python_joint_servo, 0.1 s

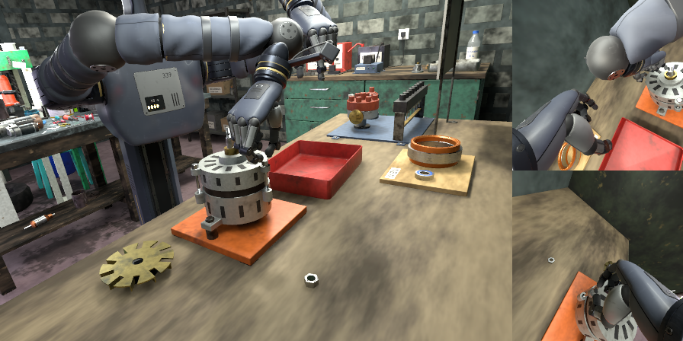R joints 105 -3 -103 64 85 -113 137, 581 -19 149, 0 0 -100, 23 -97 0, 5, tips 17 32 107, 18 62 108, 6 44 74, -10 40 66, -21 39 60. L joints 97 50 -64 113 79 -92 46, 512 179 274, 0 0 -100, -97 25 0, 45, tips 15 -6 125, 15 -87 125, 6 -44 74, -10 -40 66, -21 -39 60. Torso joints 609. Camera 1002 -344 345, -75 55 -37, 62 78 -9
right.servo_j([1.831, -0.046, -1.806, 1.120, 1.486, -1.964, 2.388])
right.gripper.move(0.005)
right.move_thumb(0.017, 0.032, 0.107)
right.move_index(0.018, 0.062, 0.108)
right.move_middle(0.006, 0.044, 0.074)
right.move_ring(-0.010, 0.040, 0.066)
right.move_little(-0.021, 0.039, 0.060)
left.servo_j([1.687, 0.874, -1.111, 1.965, 1.376, -1.610, 0.798])
left.gripper.move(0.045)
left.move_thumb(0.015, -0.006, 0.125)
left.move_index(0.015, -0.087, 0.125)
left.move_middle(0.006, -0.044, 0.074)
left.move_ring(-0.010, -0.040, 0.066)
left.move_little(-0.021, -0.039, 0.060)
torso.move(0.609)

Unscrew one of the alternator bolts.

right.servo_j([1.792, -0.054, -1.779, 1.094, 1.457, -1.991, 2.419])
right.move_thumb(0.017, 0.033, 0.107)
right.move_middle(0.006, 0.044, 0.075)
right.move_ring(-0.010, 0.041, 0.066)
left.servo_j([1.687, 0.874, -1.111, 1.966, 1.376, -1.610, 0.799])
left.move_index(0.015, -0.088, 0.125)
left.move_ring(-0.010, -0.041, 0.066)
